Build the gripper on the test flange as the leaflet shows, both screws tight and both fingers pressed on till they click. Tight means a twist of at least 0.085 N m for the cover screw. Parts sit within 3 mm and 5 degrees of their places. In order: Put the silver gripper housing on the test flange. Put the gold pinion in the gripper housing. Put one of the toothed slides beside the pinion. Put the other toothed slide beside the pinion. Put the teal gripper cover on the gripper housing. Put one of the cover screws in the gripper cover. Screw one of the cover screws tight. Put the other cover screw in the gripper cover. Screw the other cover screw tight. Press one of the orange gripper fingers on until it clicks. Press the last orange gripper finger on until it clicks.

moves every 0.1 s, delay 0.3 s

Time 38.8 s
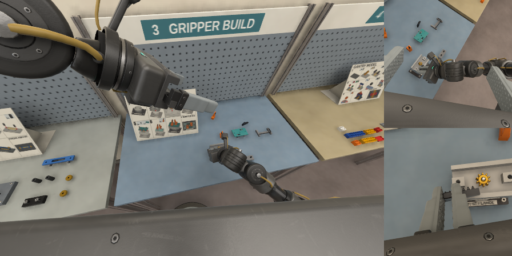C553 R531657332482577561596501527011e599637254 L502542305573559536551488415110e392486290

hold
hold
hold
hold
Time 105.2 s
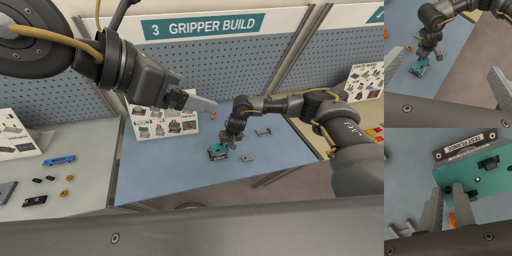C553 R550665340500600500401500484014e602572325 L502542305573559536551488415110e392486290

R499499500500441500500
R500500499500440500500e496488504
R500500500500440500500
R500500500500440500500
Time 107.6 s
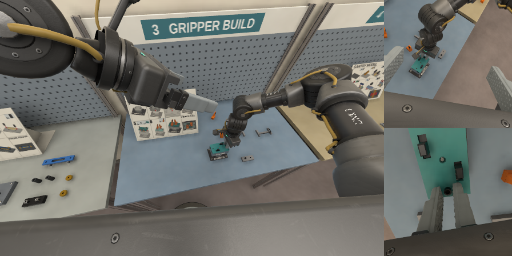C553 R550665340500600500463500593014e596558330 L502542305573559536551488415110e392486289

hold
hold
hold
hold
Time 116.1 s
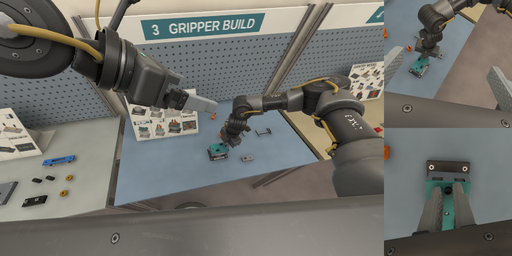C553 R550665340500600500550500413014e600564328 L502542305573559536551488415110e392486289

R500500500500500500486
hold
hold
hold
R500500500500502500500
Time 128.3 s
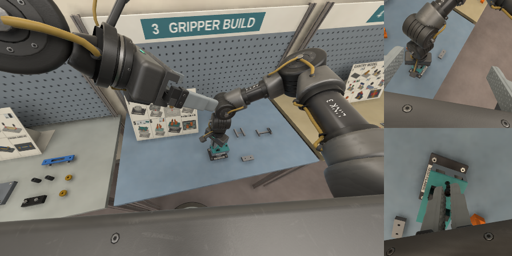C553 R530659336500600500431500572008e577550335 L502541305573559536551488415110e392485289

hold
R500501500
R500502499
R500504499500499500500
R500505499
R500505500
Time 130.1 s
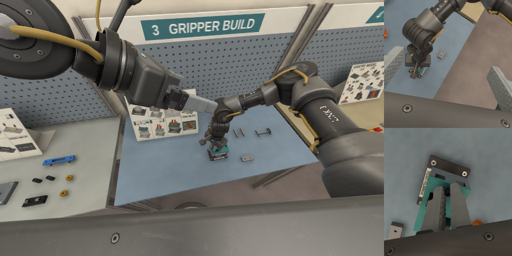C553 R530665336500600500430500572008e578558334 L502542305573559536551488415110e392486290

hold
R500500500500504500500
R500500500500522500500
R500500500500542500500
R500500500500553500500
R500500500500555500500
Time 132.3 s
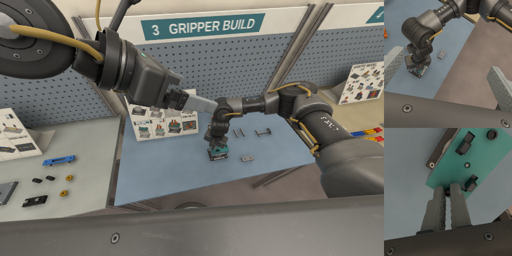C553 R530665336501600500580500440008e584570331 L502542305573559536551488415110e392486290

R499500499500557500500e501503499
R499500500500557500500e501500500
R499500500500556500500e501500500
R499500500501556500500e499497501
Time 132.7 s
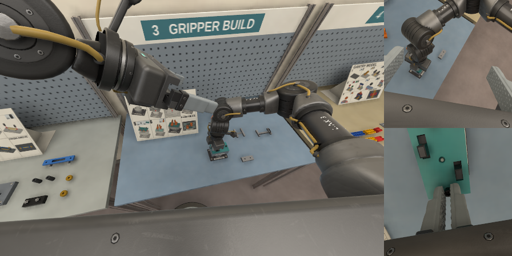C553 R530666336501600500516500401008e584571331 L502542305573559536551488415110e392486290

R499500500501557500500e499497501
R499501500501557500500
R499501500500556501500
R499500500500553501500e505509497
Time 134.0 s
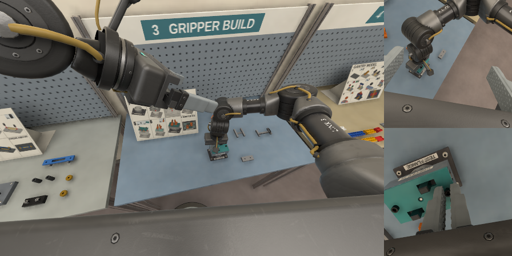C553 R530665336500600500400500495008e585573331 L502542305573559536551488415110e392486290

R500500500500466500500
R500500500500448500500
R500500500500441500500e497489503
R500500499500440500500
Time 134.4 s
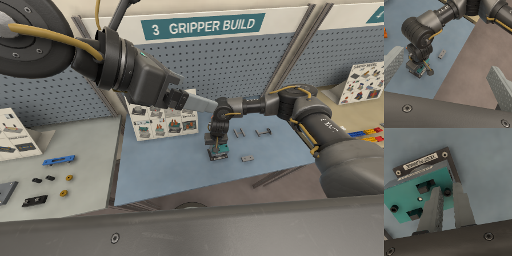C553 R530665336500600500400500490014e585573331 L502542305573559536551488415110e392486290

R500499500500440500500e494486504
R500500500499440500500
R500499500500440500500
R500500500500439500500e494488503
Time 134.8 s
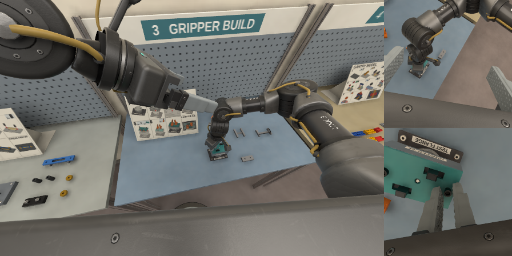C553 R530666336500600500434500425014e584569332 L502542305573559536551488415110e392486290

R500500500500440500500
R500500500500440500500
R500499499500440500500e492487503
R500499500500440500500
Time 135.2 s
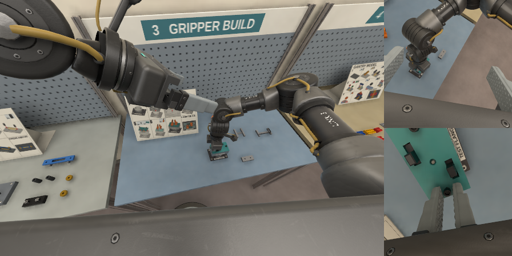C553 R530666336500600500510500401014e582565333 L502542305573559536551488415110e392486290

R500499500500439500500
R500500500500440500500e496494501
R500500500500441500500e499498500
R501500500500440500500e499500500
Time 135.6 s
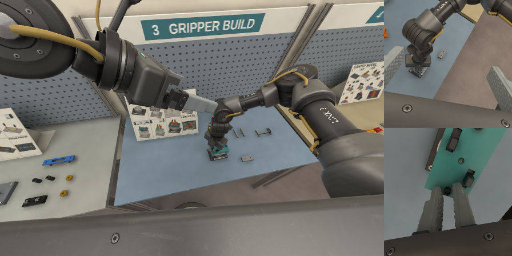C553 R530665336500600500580500440014e579559334 L502542305573559536551488415110e392486290

R501500500500440500500e500500500
R500500500500441500500
R499499500500441500500e501501500
R499499500500440500500
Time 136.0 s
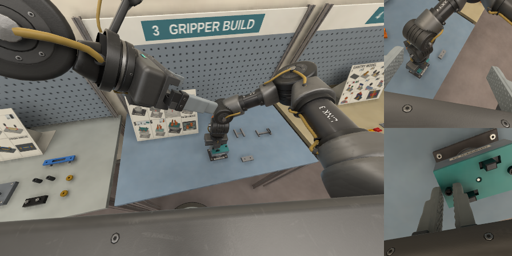C553 R530666336500600501598500518014e578558334 L502543305573559536551488415110e392486290

R500500499499439500500e504504499
R500499500499440500500
R501500500500440500500e500500500
R501500500500440500500e500501500
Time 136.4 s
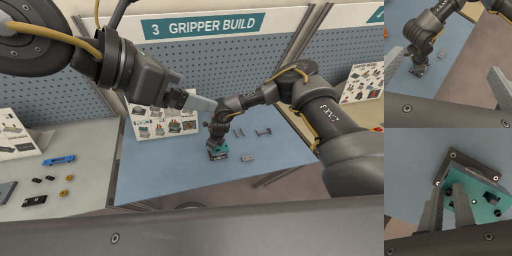C553 R530665336500600501554500584014e578557334 L502542305573559536551488415110e392486289

R500500500500439500500
R499499500500440500500e500500500
R500500500500440500500
R501500499500452500500
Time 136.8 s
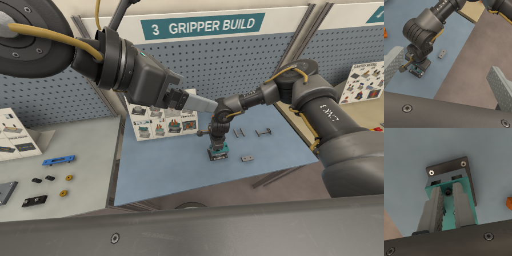C553 R530665336500600500475500597014e578557334 L502542305573559536551488415110e392486289

R500499500500474500500
R500500500
hold
hold
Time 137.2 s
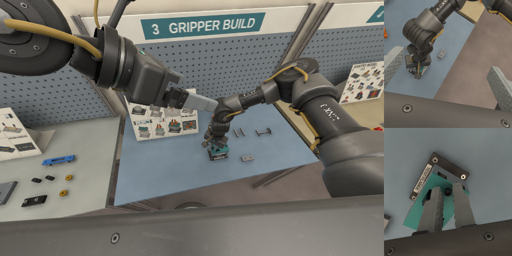C553 R530664336500600500414500551014e577556335 L502541305573559536551488415110e392486289

R500500499500501500486
hold
R500500500500500500500
hold
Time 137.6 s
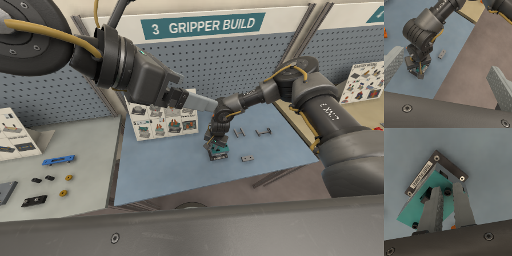C553 R530665336500600500411500545014e577555335 L502541305573559536551488415110e392486289

R500500500500504500500
R500500500500523500500
R500500500500544500500
R500500500500556500500
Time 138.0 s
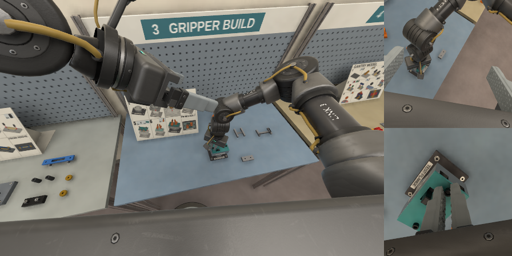C553 R530665336500600500411500546009e577555335 L502541305573559536551488415110e392486289

R500500500500559500500
R500500500500560500500
R500500500501560500500
R500500500501560500500
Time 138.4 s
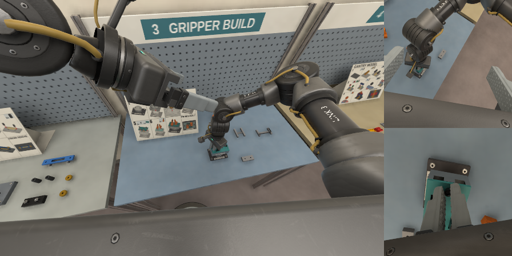C553 R530665336500600500452500588009e579558334 L502541305573559536551488415110e392486289

R500500500501560500500
R500500499500560500500
R500500499500560500500
R500500499500560501500
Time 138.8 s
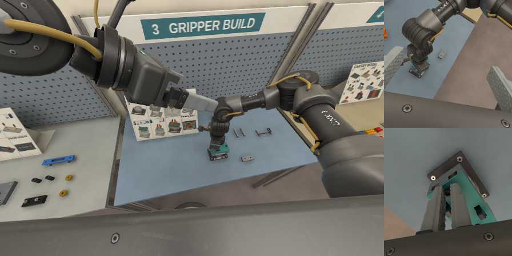C553 R530665336500600500531500595009e582564333 L502541305573559536551488415110e392486289

R500500499500560500500e504508497
R500500499500560500500
R500500499500560500500e498499500
R500500499500560500500
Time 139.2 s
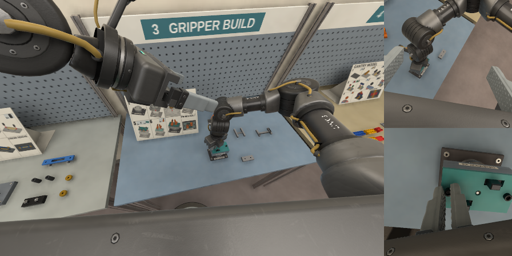C553 R530665336500600500591500542009e584569331 L502542305573559536551488415110e392486289

R500501499500560500500e498497501
R499501499500560500500e498498501
R499501499500559500500
R499501499500559500500e500501500
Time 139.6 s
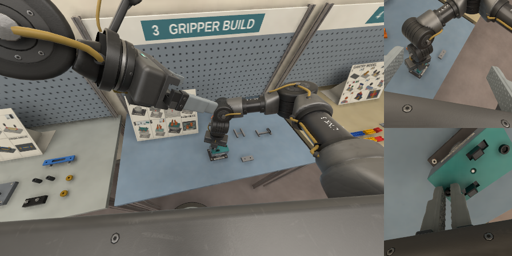C553 R530666336500600500592500462009e584571331 L502542305573559536551488415110e392486290

R499501499500560500500e500500500
R499501499500559500500e500500500
R499501499500560500500e501500500
R499501500500561501500e501500500
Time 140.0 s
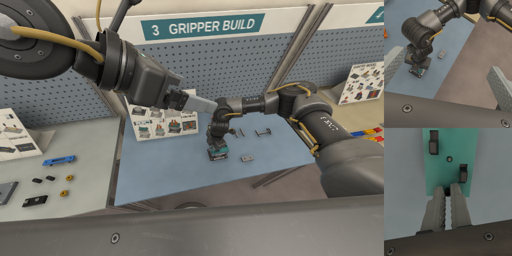C553 R530665336501600500536500407009e584571331 L502542305573559536551488415110e392486290

R499501500500560501500
R499501500500560500500e500500500
R499501500500560500500
R499501500500559500500
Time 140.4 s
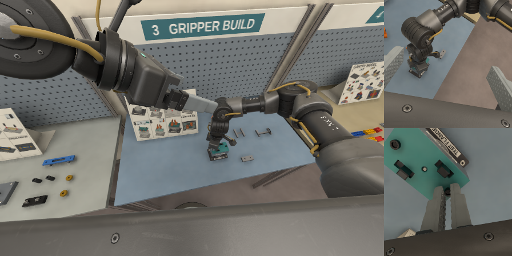C553 R530665336501600500456500410009e584570331 L502542305573559536551488415110e392486290

R499501500501557500500e504509497
R499501500501538500500
hold
hold
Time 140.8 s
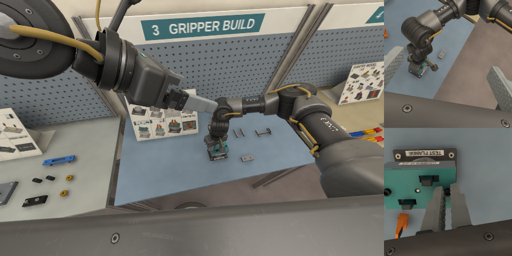C553 R530665336501600499404500471009e584572331 L502542305573559536551488415110e392486290

R500501500500500501500
hold
hold
R500501500500499500515
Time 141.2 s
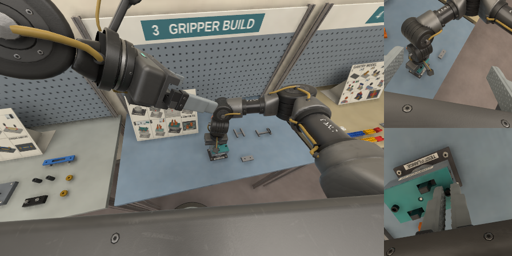C553 R530665336501600500400501494009e585573331 L502542305573559536551488415110e392486290

R500501500500499500505
hold
hold
R500499500500500500500
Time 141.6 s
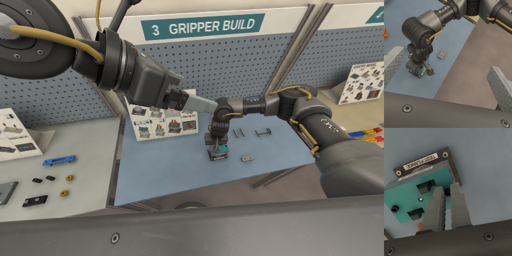C553 R530665336500600500400500494010e585573330 L502542305573559536551488415110e392486290

R500499500
R500499500500488500500
R500500500500466500500
R500500500500448500500
R500500500500440500500e495488504
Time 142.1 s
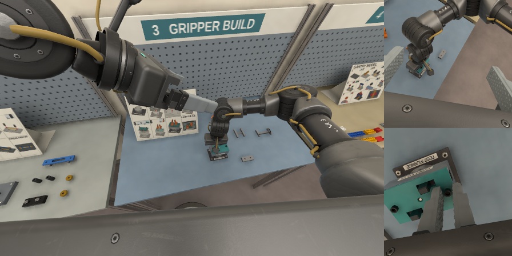C553 R530666336500600500400500494014e585573330 L502542305573559536551488415110e392486290

R500500500500440500500
R500500500500440500500
R500500500500440500500e495489503
R500499500500440500500
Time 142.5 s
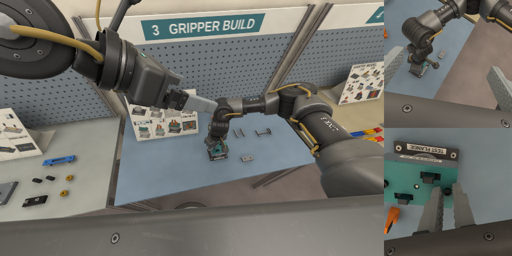C553 R530666336500600500421500439014e584571331 L502542305573559536551488415110e392486290

R500499500500440500500
R500500500500440500500e493488503
R500500500500440500500
R499500500500440500500
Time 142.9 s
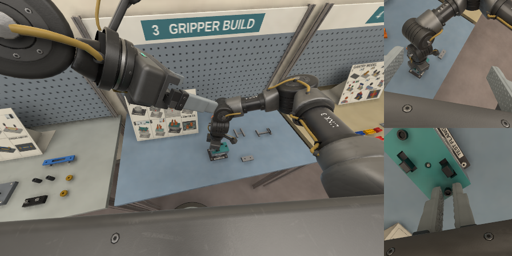C553 R530666336500600500491500400014e582566333 L502542305573559536551488415110e392486290

R500500500500440500500e491487503
R500500500500440500500
R500499500500439500500
R500499499500440500500e500499500
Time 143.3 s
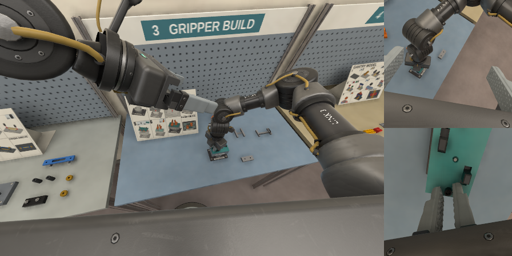C553 R530666336500600500567500426014e580562334 L502542305573559536551488415110e392486290

R500500500500440500500
R501501500500440500500e503504499
R500500501500441500500
R500500500500440500500e501500500
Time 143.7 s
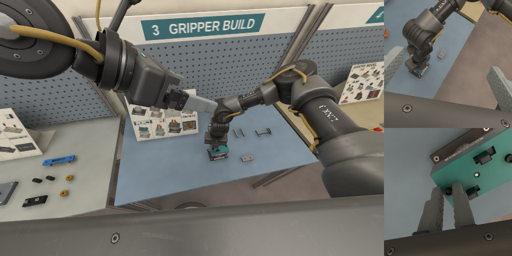C553 R530666336500600500600500498014e577558334 L502542305573559536551488415110e392486290

R500499500500439500500e501500500
R500499499500440500500
R500499500500440500500e501499500
R500501499500440500500e500501500
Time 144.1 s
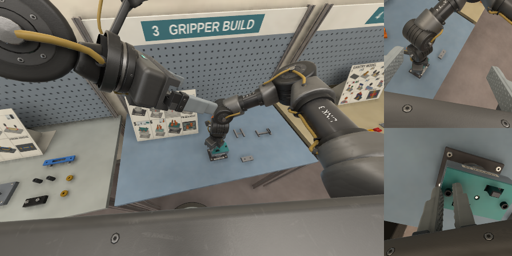C553 R530666336500600500569500572014e577558334 L502543305573559536551488415110e392486290

R501501500500440500500e504505499
R500500500500440500500
R500500500499441500500e499499500
R499499500500440500500e496497501
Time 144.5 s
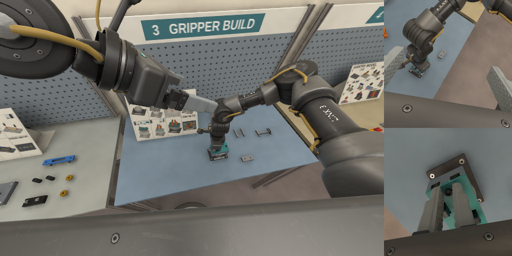C553 R530665336500600500494500600014e578558334 L502542305573559536551488415110e392486290

R500500500500452500500
R500500500500474500500
hold
hold
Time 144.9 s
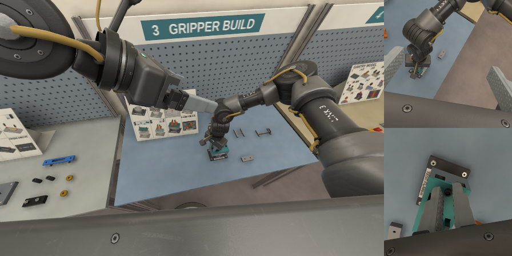C553 R530665336500600500423500564014e577557334 L502542305573559536551488415110e392486289

hold
R500500499500500500486
hold
hold
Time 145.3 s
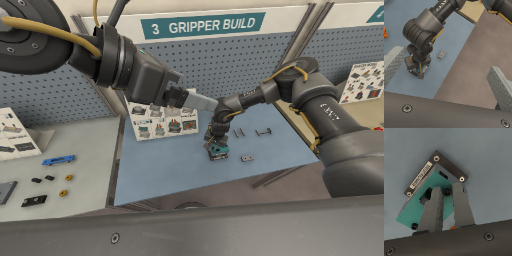C553 R530665336500600500411500545014e577556335 L502541305573559536551488415110e392485289

hold
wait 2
R500500500500512500500
R500500500500534500500
R500500500500552500500
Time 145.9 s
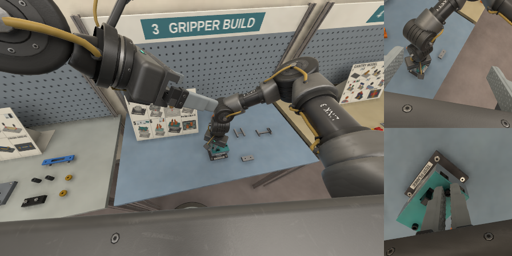C553 R530665336500600500410500544008e577556335 L502541305573559536551488415110e392485289

R500500500500559500500
R500499500500561500500
R500499500500560500500
R500499500500560500500e506508498
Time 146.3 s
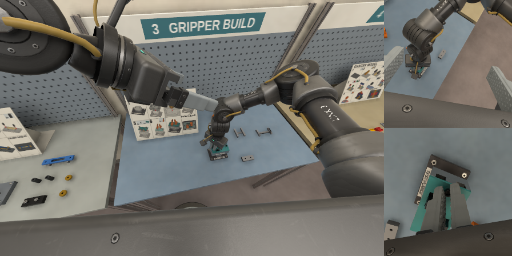C553 R530665336500600500434500575008e579558334 L502541305573559536551488415110e392485289

R500500500500559500500
R500500499500560500500
R500499499500560500500
R500499499500561500500
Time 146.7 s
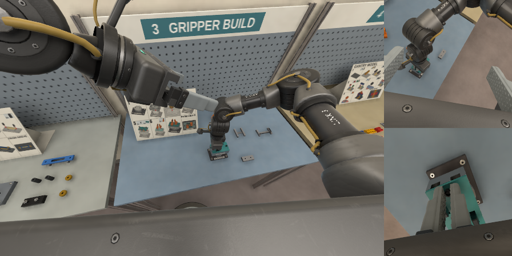C553 R530665336500600500510500599008e581563333 L502541305573559536551488415110e391485289

R500499499500560500500
R500499499500560500500
R500499499500559500500e500504499
R499500499500559500500e498497501
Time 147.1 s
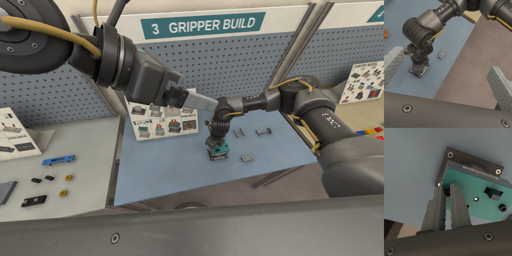C553 R530665336500600500580500560008e584567332 L502541305573559536551488415110e391485289

R499499499500560500500
R499499499500561500500e498498501
R499499499499560500500e499497501
R499499499500560500500
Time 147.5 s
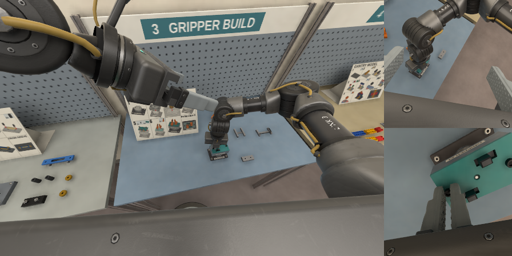C553 R530665336500600501599500483008e584570331 L502541305573559536551488415110e391485289

R499499499500560500500e500500500
R499499499500560500500e500500500
R499499499500561501500e500500500
R499499499500561501500e500499500
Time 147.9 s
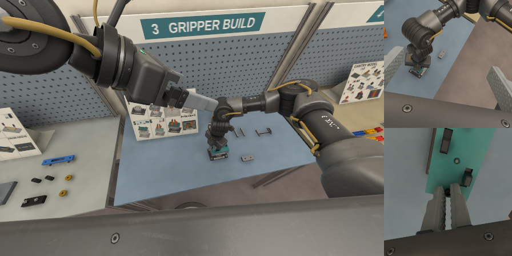C553 R530665336501600500554500416008e584570331 L502541305573559536551488415110e391485289

R499499500500559500500
R499499500500560500500e500500500
R499499500500560500500e499497501
R499499500500560500500
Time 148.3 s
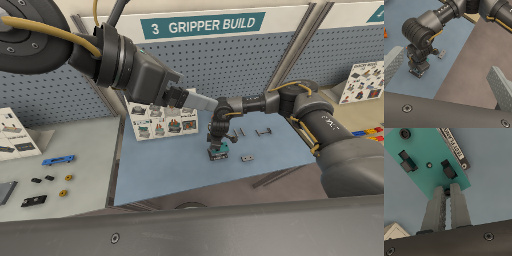C553 R530665336500600500475500403008e584570331 L502541305573559536551488415110e391485289

R499499500500560500500
R499499500501547500500
R499499500501526501500e503502499
hold
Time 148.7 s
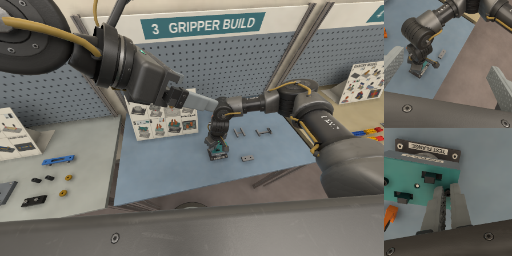C553 R530665336501600499412500453008e584570331 L502541305573559536551488415110e391485289

hold
hold
R500499500500500500514
R500499500500500500506
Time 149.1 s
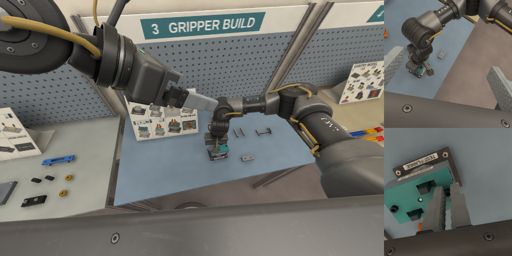C553 R530665336500600500400500494008e585572331 L502541305573559536551488415110e391485289

hold
hold
hold
hold
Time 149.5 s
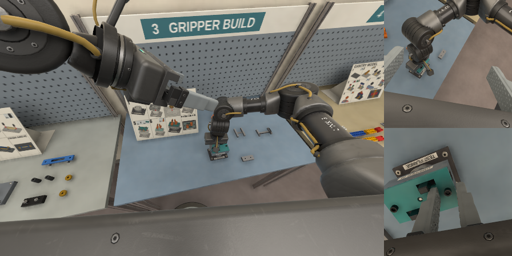C553 R530664336500600500400500494022e585571331 L502541305573559536551488415110e392485289

R500500500500496500500
R500500499500477500500
R500500500500456500500
R500500500500443500500
R500499500500440500500e494486504
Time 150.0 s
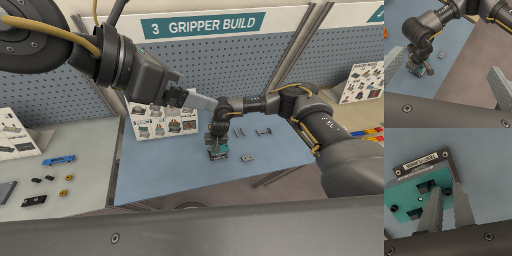C553 R530664336500600500400500493014e585571331 L502541305573559536551488415110e391485289

R500499500500439500500
R500499500500440500500
R500500499500440500500
R500500500500440500500e493488503
